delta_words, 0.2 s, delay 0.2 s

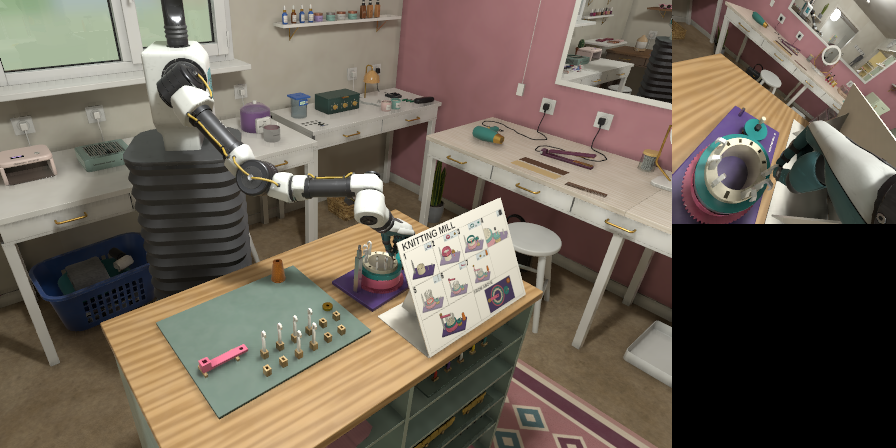R 183 733 1107, 7 100 7, 79 -10 61, 0, tips 15 37 125, 16 53 126, 7 45 63, -10 43 56, -22 42 51. Base. Camera 1672, 1 51 86, 100 -2 0

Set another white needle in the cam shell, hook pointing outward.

R down 10t502509498i501491497m500500500r500499500l501500500 B500500500
